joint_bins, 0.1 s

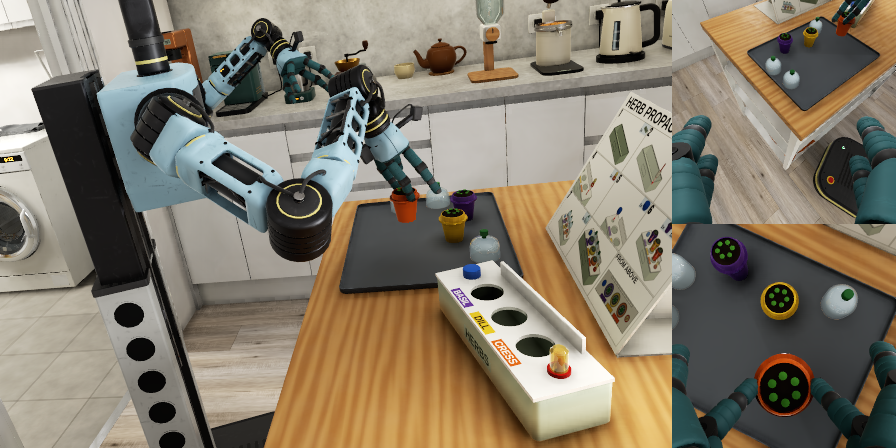R joints 47 47 -41 125 54 -101 139, 479 -183 1011, 40 5 -91, 11 -99 -1, 112, tips 19 -80 124, 19 74 127, -19 29 132, -19 -29 132. L joints -10 66 41 117 -66 89 -124, 406 322 1139, 36 -66 -66, -86 -51 3, 112, tips 19 66 131, 19 -66 131, -19 -66 131, -19 66 131. Torso joints 718. Camera 160 -1163 1385, 15 91 -39, 96 -22 -15

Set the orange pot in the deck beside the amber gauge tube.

122 142 137 126 135 134 127 255 128 128 128 128 128 128 128 128 128 128 128 128 128 128 128 128 128 128 128 255 128 128 128 128 128 128 128 128 128 128 128 128 129
